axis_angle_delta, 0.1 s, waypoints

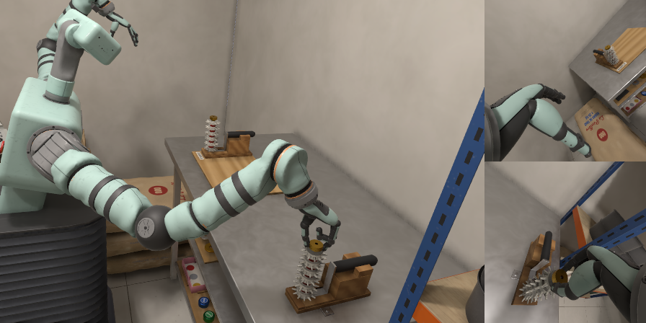R 598 -606 162, 0 0 -100, 86 -51 0, 12, tips 14 22 104, 13 56 105, 5 37 59. L 330 453 374, 0 0 -100, -100 0 0, 81, tips 13 10 103, 18 -89 104, 3 -89 105. Base. Camera 175 -1086 619, 39 82 -43, 92 -38 11

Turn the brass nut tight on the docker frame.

right position: 0.0 0.0 0.0; gripper: 2.0; thumb: 0.0 -0.5 0.0; index: 0.0 0.6 0.0; middle: 0.0 0.0 -0.2
left position: 0.0 0.0 0.0; rotation: -0.31 -0.95 -0.03 0.1
base: -0.1 0.0 0.0
